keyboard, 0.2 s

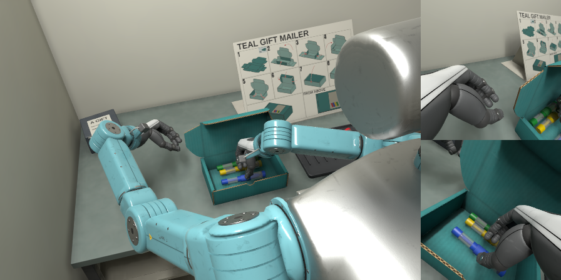R 42 770 719, -14 99 -7, -30 3 95, 29, tips 15 25 124, 21 67 125, 3 73 126. L -150 703 772, 71 70 1, 3 -2 -100, 14, tips 15 -32 124, 21 -61 126, 4 -61 126. Base. Camera 1666, -5 67 74, 100 7 0

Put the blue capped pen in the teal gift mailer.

R> d10 r28 s11 i1 q1 x2 index 0 1 0 middle 1 -6 -1
